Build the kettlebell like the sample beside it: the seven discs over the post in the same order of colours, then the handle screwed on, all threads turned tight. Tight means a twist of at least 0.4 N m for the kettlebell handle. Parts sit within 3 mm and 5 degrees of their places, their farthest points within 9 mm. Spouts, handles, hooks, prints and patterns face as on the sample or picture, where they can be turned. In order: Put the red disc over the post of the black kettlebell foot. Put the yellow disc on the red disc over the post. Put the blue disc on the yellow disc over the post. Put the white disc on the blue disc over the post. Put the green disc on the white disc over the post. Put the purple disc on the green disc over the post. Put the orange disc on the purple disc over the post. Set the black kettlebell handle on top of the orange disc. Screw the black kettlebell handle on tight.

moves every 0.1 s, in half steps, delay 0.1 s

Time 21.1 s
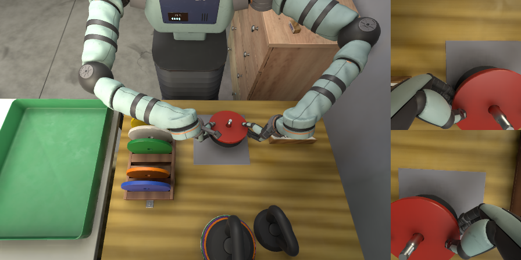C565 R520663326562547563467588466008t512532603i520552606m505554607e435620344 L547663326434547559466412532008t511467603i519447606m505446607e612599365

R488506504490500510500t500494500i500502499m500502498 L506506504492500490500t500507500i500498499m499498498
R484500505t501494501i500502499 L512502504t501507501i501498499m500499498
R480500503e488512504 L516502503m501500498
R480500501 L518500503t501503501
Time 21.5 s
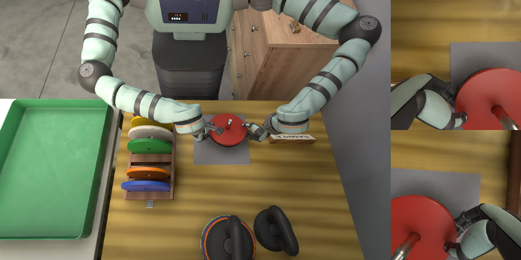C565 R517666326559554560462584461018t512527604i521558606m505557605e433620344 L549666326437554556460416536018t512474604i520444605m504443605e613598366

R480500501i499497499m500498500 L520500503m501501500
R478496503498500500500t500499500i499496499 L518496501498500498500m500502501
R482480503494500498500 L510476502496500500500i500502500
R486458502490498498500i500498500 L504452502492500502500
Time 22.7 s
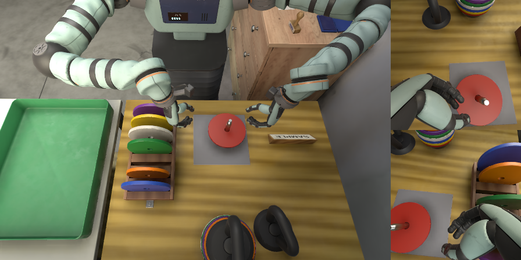C565 R497641326560569540472566430017t513525604i520554605m505555605e405608350 L544641326436567539470432567018t512476604i520446605m505445605e620586376

R430476504470492493500 L436488504466508507500
R430480504470492493500 L436492504464506509500
R428488504468492493500 L434496504466506509500
R424494504468494493500e428524574 L432500504466508507500
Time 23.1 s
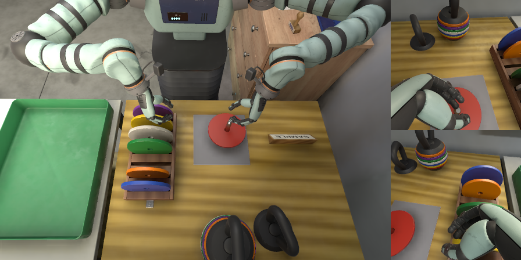C565 R481636326562574526480547414017t513525604i520554605m505555605e388609363 L530640326434572524477451584018t512476604i520446605m505445605e617589372

R422500503468494493500e433524584 L432502504464508507500
R422502503468492493500e435516592 L432502504464508509500
R424506504468492493500e443510598 L432502504464508509500
R428512506468494493500 L432508504466506509500
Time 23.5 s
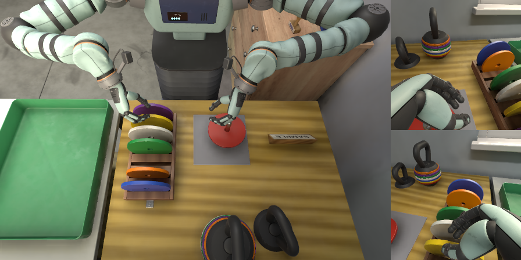C565 R464637326566575511487525404017t513525604i520554605m505555605e373613384 L514641326431572509485474595018t512476604i520446605m505445605e611596364

R434520506468494493500 L432516504468506507500
R442532504470494493500 L432530502470506507500
R456548503474494495500 L434542502474504507500
R472560505480496495500 L438550502478504505500
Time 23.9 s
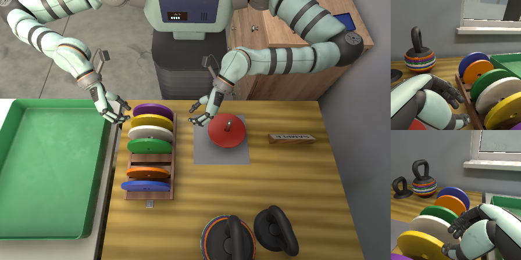C565 R450643326569572496493501400017t513525604i520554605m505555605e366615403 L499646326427569496491496600018t512476604i520446605m505446605e601613356

R490556504488498496500 L456542501484504505500
R500542502 L474528503490502502500
R504520502 L490512502
L500502502e496500496
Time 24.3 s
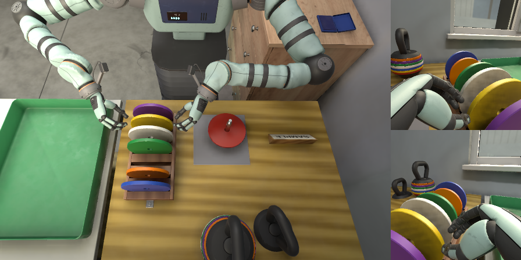C565 R447654326571570492494494400017t513525604i520554605m505555605e367623407 L489655326426567491493506600018t512476604i520446605m505446605e594624355

R502498502 L502498502e500496498
Le500498500
hold
hold
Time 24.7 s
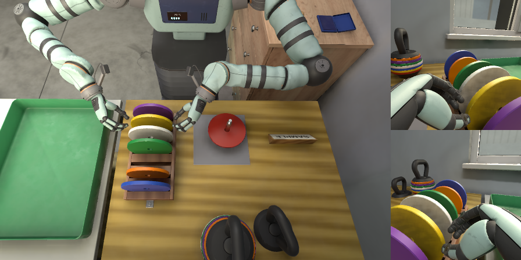C565 R447654326570570492494494400017t513525604i520554605m505555605e367623407 L489655326426567491493506600018t512476604i520446605m505446605e594623355

R516510503 L488510502e488526500
R528522503 L476522501e474548505
R528524501 L474522499
R524518501498500500500 L478516501
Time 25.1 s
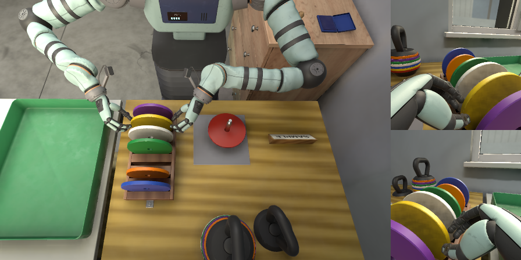C565 R451658326571570492494494400017t513525604i520554605m505555605e370631406 L486658326426567491493505600018t512476604i520446605m505446605e590630355

R514510504 L488510504
hold
hold
hold
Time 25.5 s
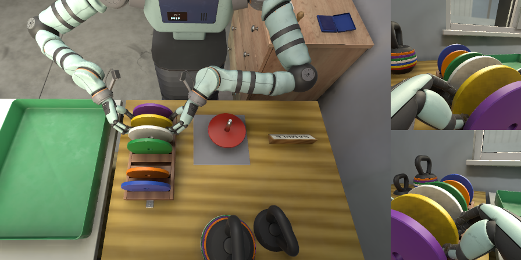C565 R453660326571570491494493400017t513525604i520554605m505555605e371634406 L483660326426567491493506600018t512476604i520446605m505446605e588632355

hold
hold
R504496500
hold
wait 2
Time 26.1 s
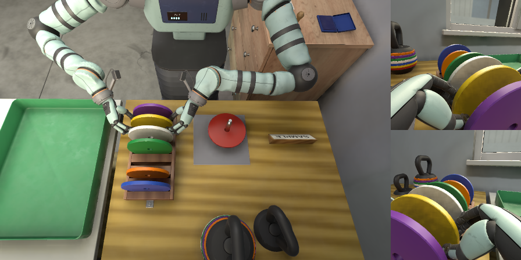C565 R454660326571570491494493400017t513525604i520554605m505555605e371634405 L483660326426567491493506600018t512476604i520446605m505446605e588632355

R502498502t500503500i500497500m500496500 Lt500495500i500504500m500505500
hold
R502496502t500504500m500496500 Li500504500m500506500
Rt500503500i500497500m500496500 Lt500496500i500504500m500506499
Rt500503500m500496500 Lt500496500i500504500m500500499
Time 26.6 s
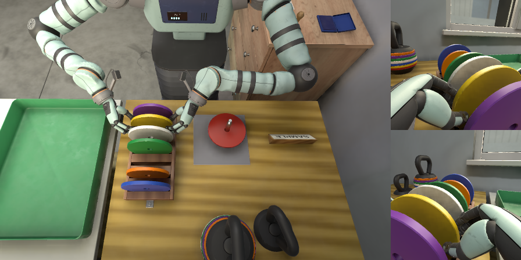C565 R454660326571570491494493400010t513528604i520551605m505550605e371634405 L483660326426567491493506600008t513471605i520450605m505451606e588632355

Rt500503500i500497500m500495500 Lt500501500i500505500
Rt500499500i500497500m500501500 Lt502486494i498506497m499508496
Ri500497501m500501500 Lt504471485i497513493m499517492
Ri500496501 Lt506461475i496519489m498521488
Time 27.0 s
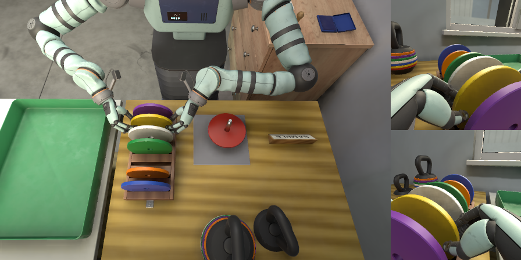C565 R454660326571570491494493400009t513528604i520549605m506549605e371634405 L483660326426567491493506600005t513469604i520452605m504452605e588632355

Rt501516495i499494498m499491497 Lt506463476
Rt504531486i497487493m499484492
Rt506539476i496481489m498480488 Lt506464477
Ri496481489
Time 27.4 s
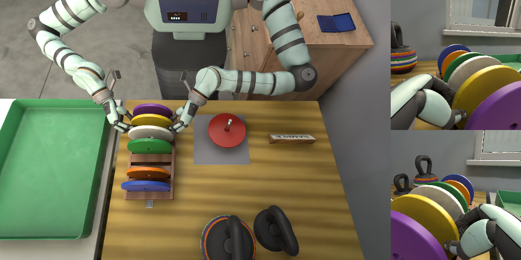C565 R454660326571570491494493400003t512531604i519547605m502547605e371634405 L483660326426567491493506600003t513468603i518452604m506452605e588632355

Rm502480488
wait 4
L502496502
hold
hold
R502484502 L504484502
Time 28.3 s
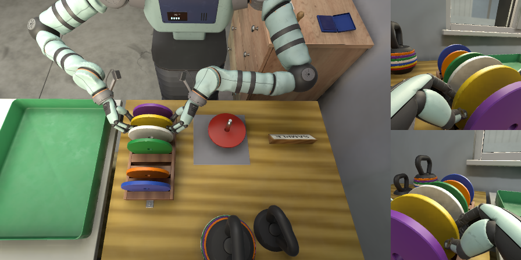C565 R454660326570570491494493400003t513532603i520548605m505548605e371634405 L483660326426567491493506600003t513468603i518452604m506452605e588632355

R502468502 L504468502
R504444502502500500500 L506446502
R508424502504500500500 L512424502502498502500e507448484
R520420495508500500500t505536477m499479486 L524420495510498502500e520432485
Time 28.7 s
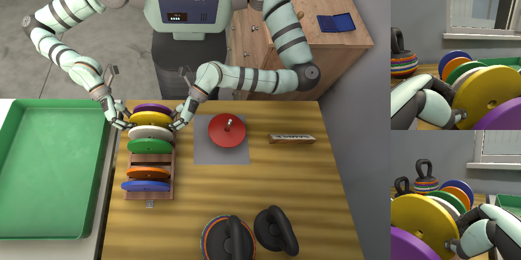C565 R455650325570571493494495400003t513532603i520548605m505548605e370627401 L484650326426566491492505600003t512468603i518452604m506452605e589625353

R536426487516502499500 L538426487516498499500e532424495
R551434476524504501500 L555436478522498499500e546420507
R565440472528504501500 L567442472528496499500e555418518
R571446476530504501500 L575448474532496499500e555424526
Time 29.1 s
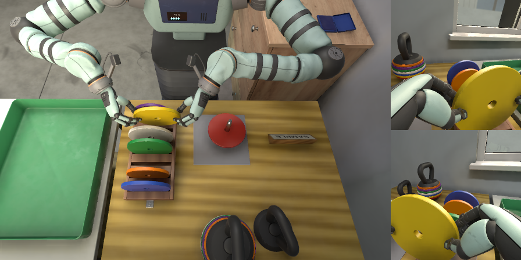C565 R465637321570571503492512401003t512532603i520548605m505548605e375620382 L495637321426568501490488599003t512468603i518452604m506452605e599608354

R573452482532504501500 L577452479534496501500e553430534
R574466490534504501500 L576466490534496499500
R574474500534504501500 L578476497534496499500t505465477i498518491m498521487
R574488508532504503500 L576488508534496499500
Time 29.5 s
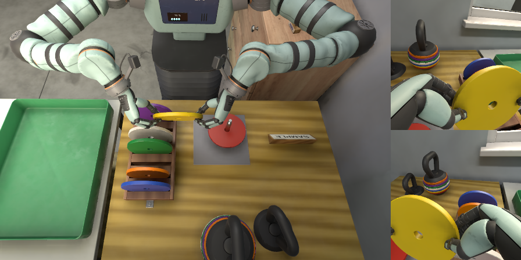C565 R482630318570569520489537408003t512532603i520548605m505548605e389613362 L511631318426566517488463592003t512468603i519452604m506452605e609596362

R572496512532504503500 L574496512536496497500
R570500514534504501500 L572502514536496497500t506465478i496517492
R566504514534504503500i497482491 L568506514536496497500
R562508514534502503500e569498462 L564508514536496497500
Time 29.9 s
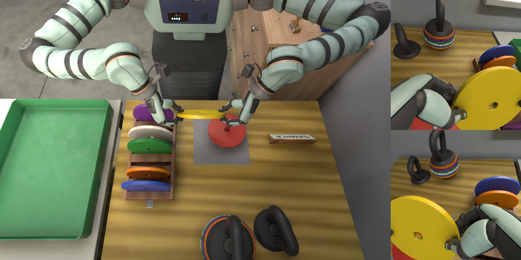C565 R498632321569563536486560421003t512532603i519548605m505548605e403609351 L527632321427560532484440578003t511467603i518452605m505451605e616592370

R558510514534502503500 L560512512534498497500i498519491m499522486
R552514512534504503500t506535478i498481490m499477485 L556518510534498495500
R546518511534504503500 L550520510536498495500
R540522509534502503500 L542524509536498495500i496518491
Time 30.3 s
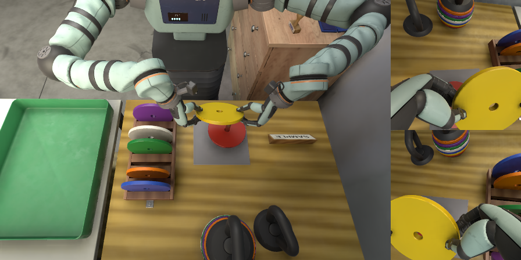C565 R510636324568553550483579441003t511532603i520548605m505549606e417609345 L540636324428552546482422559003t512467603i521452605m505451605e619592373

R536524509532502503500 L534528509536498495500
R528530507532502503500 L526532507536498495500
R520534505532502503500 L520534505534498495500
R514532506530502503500 L514534506532500495500t507467479i497519491m499524485
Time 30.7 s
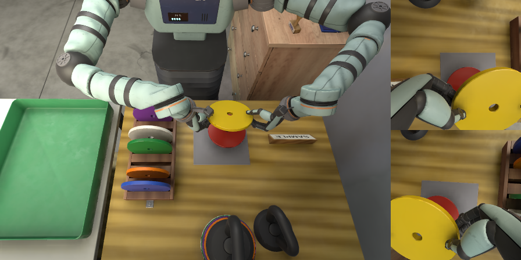C565 R517643325567540562480591463003t511533603i521547605m505549606e427612343 L547643325428540557479409536003t511467603i519452605m505451606e617594370

R510528504524502503500 L508532504526500495500
R504518504516502503500 L504522504518500497500
R502510504510500502500t507535478i495482491m498476484 L500510504510500498500i495517491m499524484
L498502504504500498500
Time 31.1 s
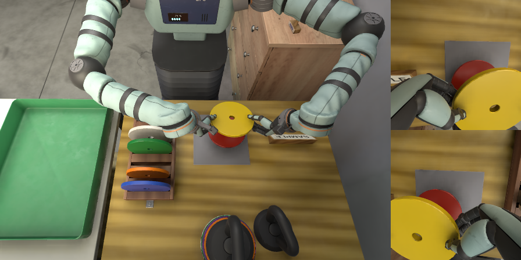C565 R519648325567532567478595477003t511533603i521547605m505549606e432615343 L548648326429532563477405522003t511467603i522452605m505450606e614597367

hold
L496496504t507466479i493515493
hold
R498496504 L496496504500500500500
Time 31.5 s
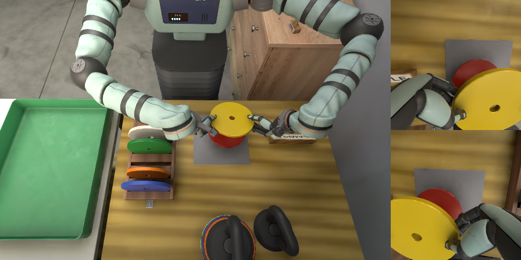C565 R519648325567532567478595477003t512533603i521547605m506549606e432615343 L549649326429532563477405522003t511467603i523453605m505450606e614598367

R496498504 L494498504t508467479i493517492m498525483
R494502504 L492502504
R494504504 L492506504
R496508504t508535478m497475483 L494508504
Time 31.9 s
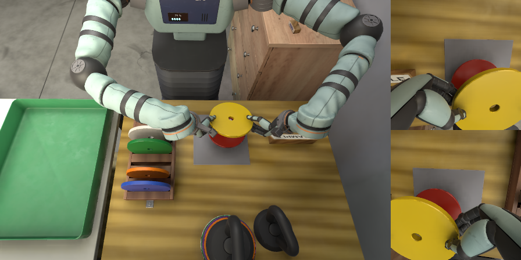C565 R519650325567532567478595477003t512533603i521547605m506549606e431616343 L548650326429532563477405522003t511467603i523453605m506450606e614598366

R498512502 L496514502
R500516502 L498518502
R500520502 L498518502t509467479i493518491
R498518504 L496518504
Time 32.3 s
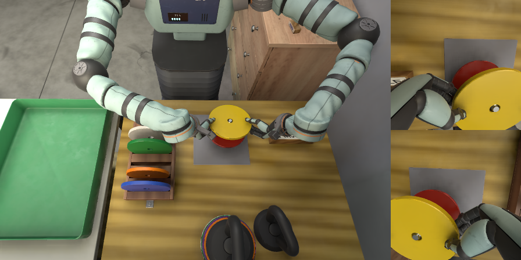C565 R519655325567532568478595477003t512532603i521547605m506549606e432618344 L548655326429532563477405521003t511467603i523453605m506451606e613601366

R498508504 L496510504
hold
hold
hold
R500504504496500506500t504519491i497491496m498486492 L494504504496500494500t505482492i497510496m499514493
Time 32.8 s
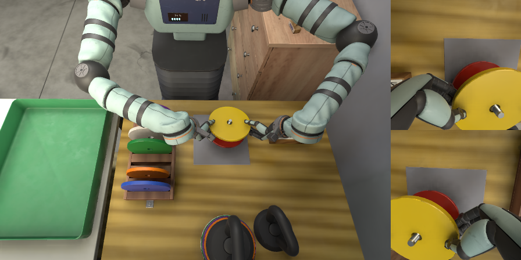C565 R519656325567532567478595477003t512533603i521547605m506549606e432619344 L548656326429532563477405521003t512467603i522452605m506450606e613602366

R500510504490500510500t499500500i500499500m500499500 L494512504490500488500t499500500i500501500m500501500
R500514506484500515500t500499500i500501500m501501500 L494514506485500484500t500501500i500499500m499499500
R500514506481500517500t501498500i500501499e514496498 L494514506483500481500t500502500i500500499m498499499
R498512508481500517500t501497500i500501499m501500499 L494512506483500481500t500503500i499500499m499500499
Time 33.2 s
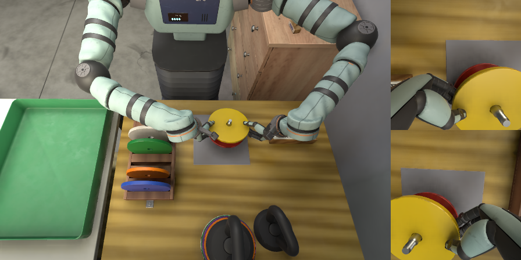C565 R519660325563543564470590469007t511532603i522551606m505553607e433618343 L548660326432543560468410529007t511467603i523449606m506447607e613601366

R496510506485500517500t501496500i500500499m501500498 L498508506483500485500t500504500i499500499m500500499
R490504504490500510500t500494501i499502500m500502498 L506504506490500490500t500506501i499497500m500499499
R484500503t500495501i498502500m500500498 L514502504t501506501i498498499m499500498
R480500503t500496501i498501499m499499498 L516502501
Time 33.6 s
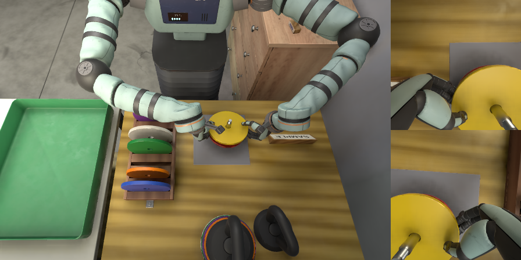C565 R518663326559554560462584461016t512527604i522556606m506557606e433617343 L548663326437554556460416537015t511472603i522445606m506444606e614600367

R478500501i497499499m499497498 L518500503i497500499m499501498
R478500501 L520500503
R478498503m500499500 L518498501i498499500m500501500
R482480503494500498500i500498500 L510478502496500500500
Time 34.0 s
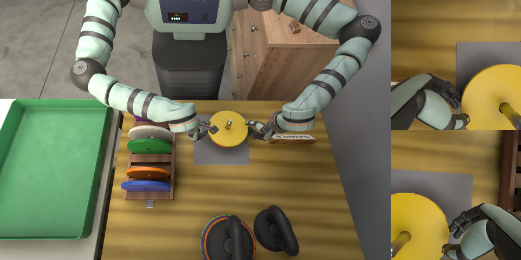C565 R514664326559555560462584461018t512524604i519556605m505555604e429617344 L553664326437554556460416537018t512475604i519444605m505445604e616600369

R484458501488498496500m500500501 L504452502490502500500i501501501
R478434499482496497500 L500426502484504503500
R472420495478494495500 L496414498480504505500
R463422483474494495500 L484420491476506505500i500501500
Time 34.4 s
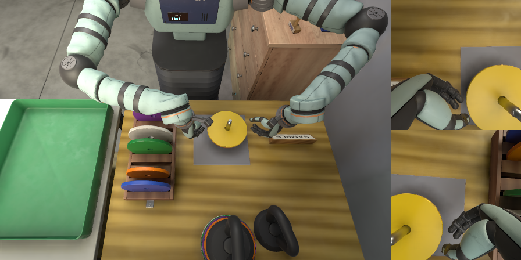C565 R509654325559560554465580451018t512524604i520555605m505555605e422610344 L554653326437558551462419545018t512475604i520445606m505446605e619593373

R455436467472494495500e458480509 L469438479472506507500
R446452450472494493500 L455460467468506507500
R442466438470492493500 L445474462466508507500
R440470434470492493500 L439480460466508509500
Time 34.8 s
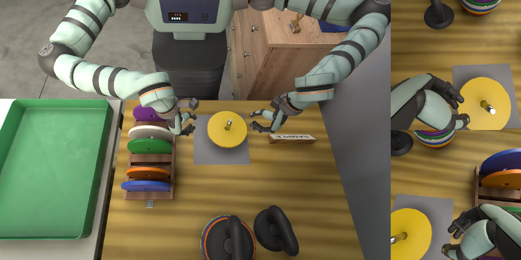C565 R499642316560567543471569433018t512524604i520555605m505555605e412607347 L546642320437566541468430564017t512475604i520445605m505446605e617592372

R438474434470494493500 L437484458464508509500
R434476434468494493500 L437490456464508507500
R432482434468494493500 L434494454464506507500
R430490438468494493500 L432498450464506509500
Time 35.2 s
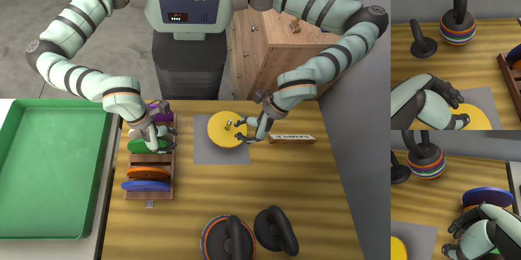C565 R485637300561573530478552417018t512524604i520555605m505555605e403609351 L533640309435571527476448582017t512475604i520445605m505446605e612596365

R428494440468494493500 L430502448464506509500
R426498442466494493500 L432504448464506509500
R424502444466494493500 L432504448464506509500
R426506448468494493500 L432506448464506507500
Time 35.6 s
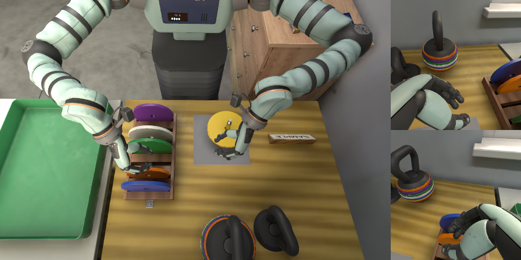C565 R469637285564575514485531406018t512524604i520555605m505555605e396616357 L517640297431572511484470594017t512475604i520445605m505446605e603604357

R428510454468494493500 L432510448466506507500
R433518466466494493500 L432522450468506507500
R439528480468492493500 L434534450470506507500
R456544491472494493500 L438544452476504505500e433554480
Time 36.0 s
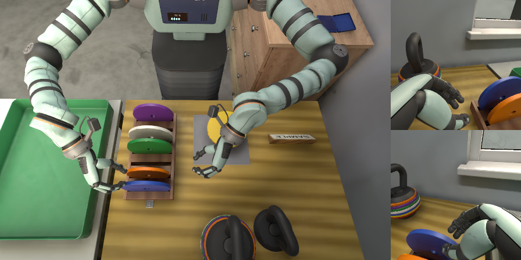C565 R453640275568573500491507401018t512524604i520555605m505555605e391625364 L502644284428569498491493599017t512475604i520445605m505446605e591615351

R472558499478496495500e503560530 L447550458482502505500e433548484
R488554502488498498500 L461540469486500504500e448538492
R500540504 L477526483490500502500e464526495
R504518504498500500500 L492512492e480514499
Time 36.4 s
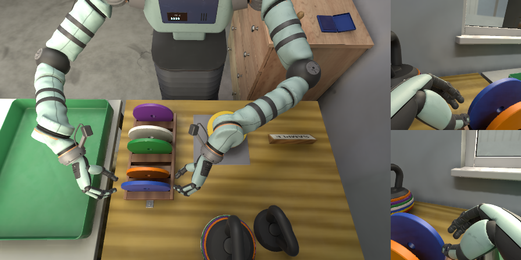C565 R447652274570570492494494400018t512524604i520555605m505555605e391634370 L491653275426567491493505600017t512475604i520445605m505446605e580622348

R504502504
hold
L500498504
R502496502
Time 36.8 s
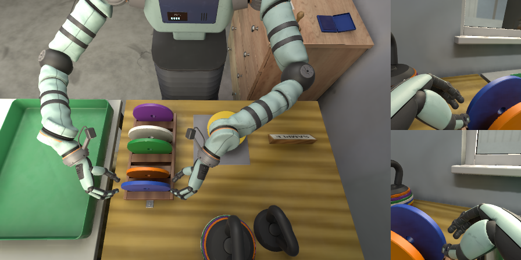C565 R448654274570570492494494400018t512524604i520555605m505555605e391635370 L490654275426566491493506600017t512475604i520445605m505446605e580623349

hold
hold
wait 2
R516508503 L488510502
R528522503 L474522503
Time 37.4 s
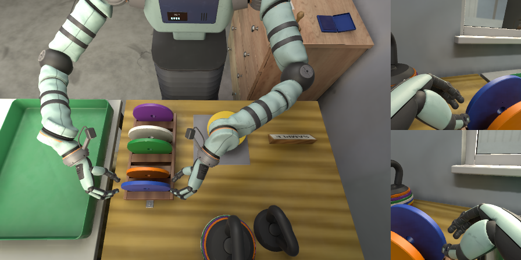C565 R448654274570570492494494400018t512524604i520555605m505555605e392636370 L490655275426566491493506600017t512475604i520445605m505446605e578624348

R528524501 L474522501
R522518501 L478516501
R514508504 L488508502
hold
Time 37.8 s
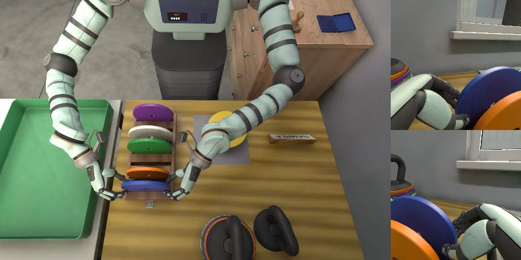C565 R453659274571570492494494400018t512524604i520555605m505555605e394638369 L484660274426567491493506600017t512475604i520445605m505446605e573627348

hold
hold
Rt500502500i500498500m500497500 Lt500499501i500503500m500502501
Rt500504500i500496500m500495500 Lt500497501i500505500m500504501
Ri500496500m500495500 Lt500496500i500506500m500505500
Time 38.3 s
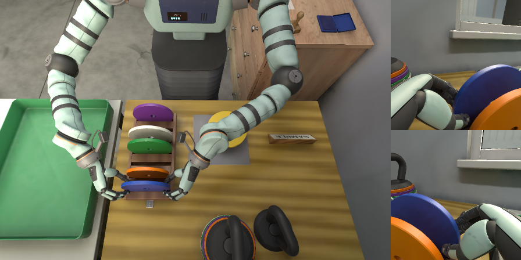C565 R454660274570570492494494400016t512525604i520554605m505554605e394638369 L484660274426566491493506600016t512475604i520447606m505446605e573627348

Rt500504500i500496500m500495500 Lt500494500i500506500m500506500
Rt500504500i500495500m500495500 Lt500494500i500506500m500506500
Rt500504500m500494500 Li500501500m500506500
Rt500499500i500495500m500500499 Lt501492497i499505498m500504497
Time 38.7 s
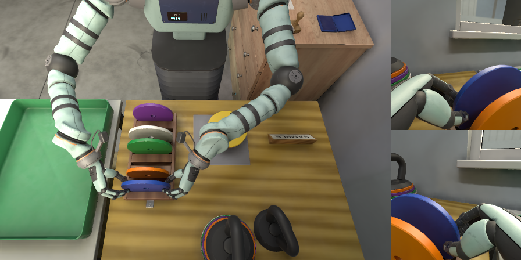C565 R454660274570570492494494400007t512529605i520549605m505549606e394638369 L484660274426566491493506600007t512471605i520452606m505452606e573627348

Rt501508497i499497498m500495497 L500498504t503475488i497512494m499511493
Rt503525489i498490495m499488493 Lt506463477i496519490m499517488
Rt506537478i496483491m498482489 Lt507461474i496521489m499519487
Rt506539475i496481490m498480488 Lt507462475m499520487
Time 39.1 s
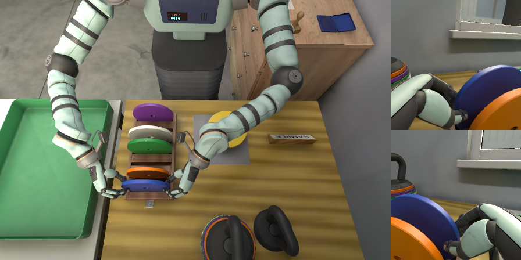C565 R454660274570570492494494400004t513530604i520547605m505547605e394638369 L484660274426566491493506600004t512469604i519453605m504452605e573627348

Rt506537476 Lt506463476i496522489
Lm499520488
hold
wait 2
R502484502 L502484504
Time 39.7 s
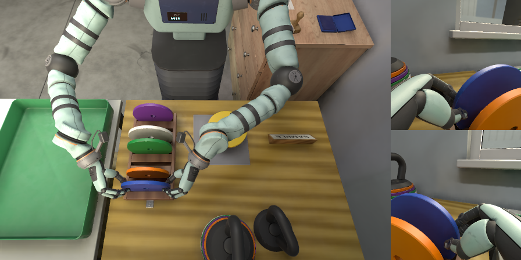C565 R454660274570570492494494400003t513532604i521547605m506547605e394638369 L484660274426566491493506600003t512468604i519453605m506453605e573627348

R502468502 L502468504
R504442502500500500500 L504444504502500500500
R508420504502500500500 L510424504504500500500
R520416501508500500500 L524418501508500502500e518440487
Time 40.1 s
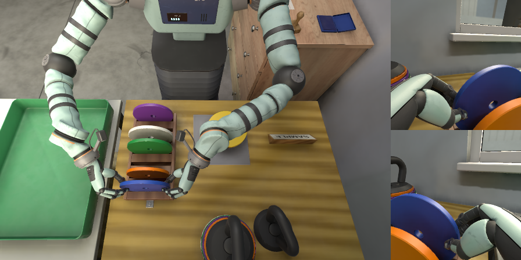C565 R454652274570571492494495400003t513531604i521547605m506547605e393633367 L484652274426567491492505600003t512469604i519453605m506453605e575621347

R536424497516502499500 L540424497516498501500e522434489
R554432490524502501500 L556434492524498499500
R566438490530502501500 L568440490530498499500
R570446496532504501500 L574446496532496499500
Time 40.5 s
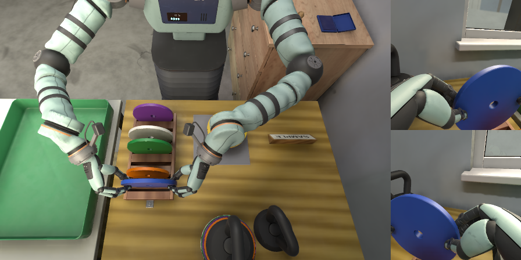C565 R463638272570571502493509401003t512532604i521547605m506547605e400622356 L494638273426567500491490599003t512468604i519453605m506453605e581608346

R568452508530504501500 L572452508532496499500
R565464528528502501500 L569464526530498501500
R561476544528502501500 L563476544530498499500
R558486558528504501500 L560488558528498499500
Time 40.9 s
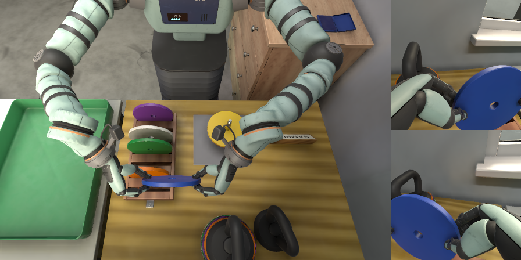C565 R478630276570569517491533406003t512532603i521547605m506548605e409613349 L509630276426566514489467594003t512468604i519453606m506452605e590601349

R556492568526502501500 L558494568528498499500
R554496570526502501500 L556498572528498497500
R554500572526502501500 L556500572528498497500
R554502572528502501500 L556504572530498499500
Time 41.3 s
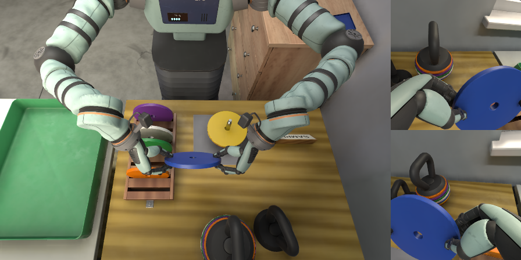C565 R489630288570566528488549414003t512532603i521547605m506548606e410611348 L520630288426563524487451586003t511468604i519453606m506452606e599599354

R554504570530500503500 L554506572530500499500
R554508570532500503500t508536477i495480490m498479487 L554508570532500497500m498521486
R552512570532502501500 L554512568534498497500
R548514566534502501500 L550516566536498497500
